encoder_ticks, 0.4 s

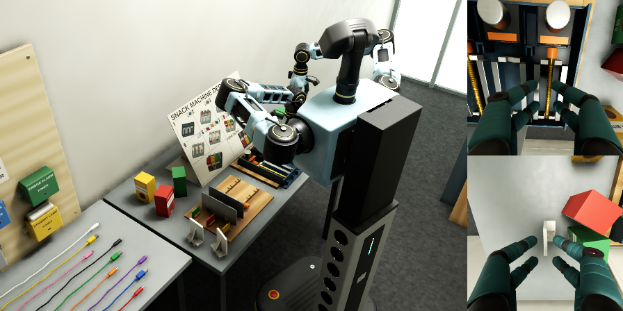R joints 111 55 -122 99 100 -74 -65, 489 -282 918, 0 0 -100, -26 97 0, 22, tips 18 -19 131, 19 19 131, -19 19 131, -19 -19 131. L joints 96 -2 -109 98 -87 70 26, 334 -89 864, 0 0 -100, 31 -95 0, 19, tips 19 16 131, 19 -19 132, -19 -15 131, -19 21 132. Torso joints 681. Base. Camera -635 977 1948, 61 -49 -63, -62 -78 1
3310,2671,664,3175,3181,1206,1304,22,18,-19,131,19,19,131,-19,19,131,-19,-19,131,3139,2027,806,3161,1058,2847,2346,19,19,16,131,19,-19,132,-19,-15,131,-19,21,132,681,0,0,2048

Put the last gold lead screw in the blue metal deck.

3310,2671,664,3175,3181,1206,1304,22,18,-19,131,19,19,131,-19,19,131,-19,-19,131,3204,2199,794,3367,1086,2901,2352,15,19,15,131,19,-16,131,-19,-15,131,-19,16,131,681,0,0,2048
